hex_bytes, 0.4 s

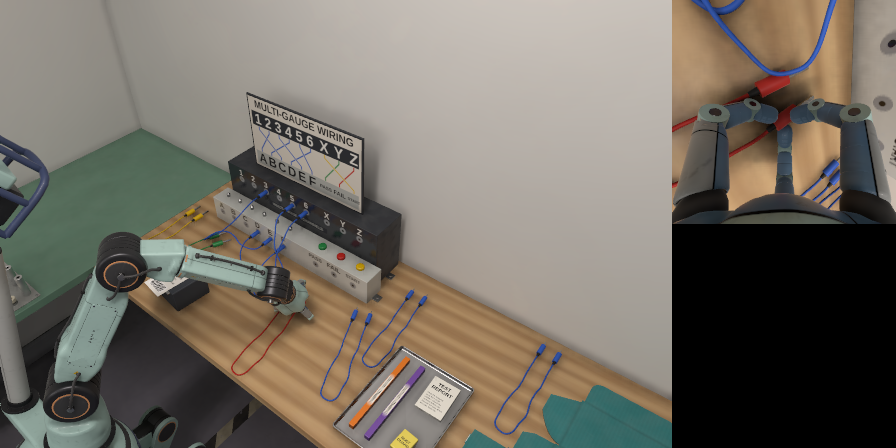R -131 1177 1030, 17 86 48, 96 -26 12, 16, tips 0 -16 132, 14 8 131, -13 9 133. Base. Camera 1186, -2 65 76, 100 3 0

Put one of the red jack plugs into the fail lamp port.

8628D966E75983C8B6FFF8008147F37F37F47FA81B7ED7EE800800800
